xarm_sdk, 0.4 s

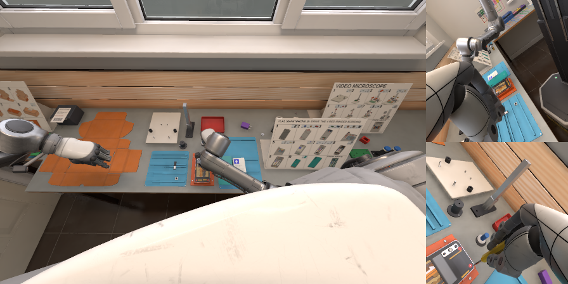R 491 -114 126, 2 -6 -100, 100 6 2, 4, tips 17 38 134, 26 59 135, 8 58 135, -11 38 70. L 452 300 273, -6 -16 -98, 31 94 -17, 0, tips 23 -48 87, 19 -52 135, 6 -47 80, -11 -44 71. Base. Head -18 60. Camera 118 -18 829, 47 -16 -87, -31 -95 0
right.set_servo_cartesian([490.7, -113.9, 125.5, 178.9, 3.7, 93.6])
right.set_gripper_position(34)
right.move_thumb(16.6, 38.1, 133.5)
right.move_index(25.9, 58.5, 135.1)
right.move_middle(7.6, 58.4, 135.1)
right.move_ring(-10.8, 37.9, 70.3)
left.set_servo_cartesian([451.7, 299.7, 272.7, -170.0, -0.2, 161.9])
left.set_gripper_position(0)
left.move_thumb(22.5, -47.8, 86.5)
left.move_index(18.8, -52.2, 134.7)
left.move_middle(6.2, -46.7, 79.9)
left.move_ring(-10.7, -43.5, 71.1)
base.move(0.0, 0.0, 0.0)
head.move(-18.1, 59.9)

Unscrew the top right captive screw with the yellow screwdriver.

right.set_servo_cartesian([490.3, -113.5, 123.9, 179.1, 3.6, 93.5])
right.set_gripper_position(0)
right.move_thumb(19.6, 55.1, 127.6)
right.move_index(23.6, 49.7, 131.6)
right.move_middle(6.3, 47.9, 129.9)
left.set_servo_cartesian([451.5, 299.9, 272.6, -170.0, -0.2, 161.9])
left.move_thumb(23.0, -47.8, 86.6)
left.move_index(18.2, -52.3, 134.8)
left.move_middle(6.2, -46.7, 79.8)
left.move_ring(-10.6, -43.5, 71.0)
head.move(-17.9, 59.9)
